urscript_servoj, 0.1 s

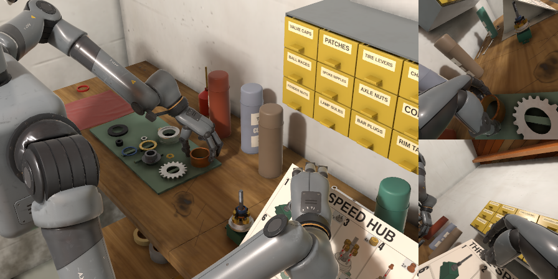R joints -10 22 41 120 109 -71 -56, 472 -359 1131, 62 55 -56, 40 39 83, 12, tips 17 32 124, 25 61 124, 6 61 124, -14 61 121. L joints 74 65 -101 111 61 -21 23, 551 103 935, 1 0 -100, -57 82 -1, 52, tips 17 -12 124, 27 -80 125, 6 -79 124, -13 -40 63. Torso joints 752. Base. Camera -139 -918 1780, 48 68 -54, 80 -60 -5
servoj([-0.1817, 0.3853, 0.7112, 2.1013, 1.9044, -1.2399, -0.9787]) # right
rq_move(222) # right
set_thumb([0.017, 0.032, 0.124]) # right
set_index([0.025, 0.061, 0.124]) # right
set_middle([0.006, 0.061, 0.124]) # right
set_ring([-0.014, 0.061, 0.121]) # right
servoj([1.2853, 1.1335, -1.7658, 1.9410, 1.0644, -0.3649, 0.4053]) # left
rq_move(118) # left
set_thumb([0.017, -0.012, 0.124]) # left
set_index([0.027, -0.080, 0.125]) # left
set_middle([0.006, -0.079, 0.124]) # left
set_ring([-0.013, -0.040, 0.063]) # left
set_torso([0.752])
set_base([0.000, 0.000, 0.0000])

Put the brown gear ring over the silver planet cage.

set_thumb([0.017, 0.032, 0.123]) # right
set_index([0.025, 0.061, 0.125]) # right
set_middle([0.006, 0.061, 0.125]) # right
rq_move(157) # left
set_thumb([0.018, -0.025, 0.122]) # left
set_index([0.027, -0.074, 0.124]) # left
set_middle([0.006, -0.072, 0.123]) # left
set_ring([-0.013, -0.040, 0.059]) # left
set_base([0.000, 0.000, -0.0001])
